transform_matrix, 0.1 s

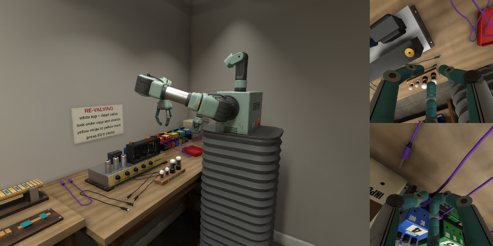R 564 -458 86, 21 3 -98, -14 99 0, 6, tips 0 -14 145, 8 7 143, -3 8 142. L 454 122 265, 0 0 -100, 4 -100 0, 31, tips 0 24 147, 20 -12 146, -20 -12 146. Base. Camera -315 1071 482, 54 -82 -17, -84 -55 1
right matrix: -0.968 -0.139 0.210 0.564 -0.136 0.990 0.031 -0.458 -0.213 0.001 -0.977 0.086; gripper: 0.006; thumb: 0.000 -0.014 0.145; index: 0.008 0.007 0.143; middle: -0.003 0.008 0.142
left matrix: 0.999 0.036 -0.004 0.454 0.036 -0.999 0.002 0.122 -0.004 -0.002 -1.000 0.265; gripper: 0.031; thumb: 0.000 0.024 0.147; index: 0.020 -0.012 0.146; middle: -0.020 -0.012 0.146
base: 0.000 0.000 0.000

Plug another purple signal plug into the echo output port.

right matrix: -0.967 -0.139 0.212 0.572 -0.135 0.990 0.030 -0.458 -0.214 0.001 -0.977 0.086; gripper: 0.017; thumb: 0.000 0.010 0.130; index: -0.016 -0.009 0.122; middle: 0.017 -0.010 0.122
left matrix: 0.999 0.036 -0.004 0.454 0.036 -0.999 0.003 0.122 -0.003 -0.003 -1.000 0.265; gripper: 0.032; index: 0.021 -0.012 0.147; middle: -0.021 -0.012 0.147
